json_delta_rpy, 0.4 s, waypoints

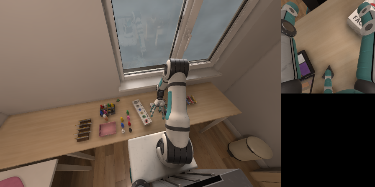R 395 -93 76, -58 16 -80, 81 12 -57, 158, tips 0 -89 147, 85 -27 147, 52 72 147, -53 73 146, -85 -27 147. Base. Camera 17 170 908, 62 -14 -77, -21 -98 0

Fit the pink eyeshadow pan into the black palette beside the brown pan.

{"arm": {"position": {"x": -13.5, "y": 15.4, "z": -1.7}, "rotation": {"roll": 0.9, "pitch": 1.0, "yaw": 0.3}, "thumb": {"thumb_x": 0.0, "thumb_y": 0.4, "thumb_z": 0.1}, "index": {"index_x": -0.2, "index_y": 0.0, "index_z": 0.2}, "middle": {"middle_x": 0.0, "middle_y": -0.1, "middle_z": 0.1}, "ring": {"ring_x": 0.9, "ring_y": 2.4, "ring_z": -0.5}, "little": {"little_x": 0.1, "little_y": 0.1, "little_z": 0.1}}, "base": {"forward": 0.0, "left": -0.7, "turn_left": 0.0}}
